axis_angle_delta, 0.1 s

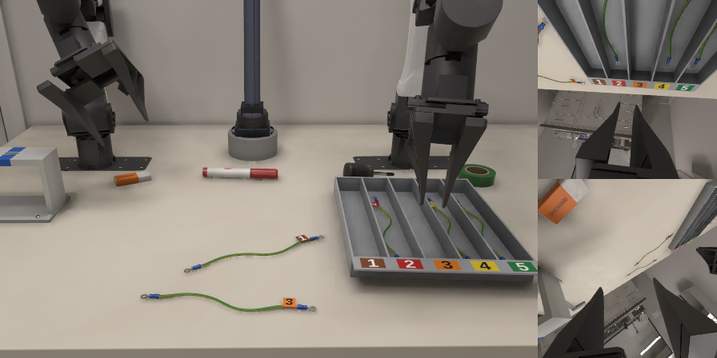R 213 -197 123, 59 46 -67, -18 88 45, 75. L 416 223 99, 57 -17 -80, 28 96 0, 22. Camera 924 21 344, -92 1 -40, 1 100 0

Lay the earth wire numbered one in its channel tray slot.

right position: 0.0 0.0 0.0
left position: 0.0 -5.3 0.2; rotation: 0.02 0.00 -1.00 8.9
